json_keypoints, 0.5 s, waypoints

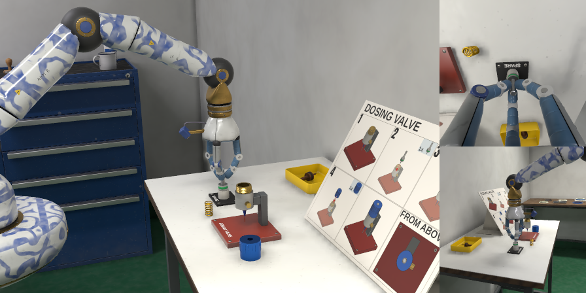R 618 26 892, 0 0 -100, 61 79 1, 7, tips 0 -11 147, 11 6 147, -10 6 147. Camera 144 -1215 1351, 34 90 -28, 93 -36 -4
{"arm": {"points": [618.1, 25.1, 1011.6, 610.2, 14.9, 891.6, 626.8, 36.4, 891.7], "thumb": [0.0, -11.0, 146.7], "index": [10.5, 6.3, 146.9], "middle": [-9.8, 5.7, 147.2]}}

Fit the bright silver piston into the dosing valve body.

{"arm": {"points": [618.6, 24.0, 1048.8, 612.9, 16.8, 928.8, 625.1, 32.6, 928.9], "thumb": [0.0, 2.0, 140.7], "index": [-2.5, -1.7, 137.9], "middle": [6.2, -3.3, 137.2]}}
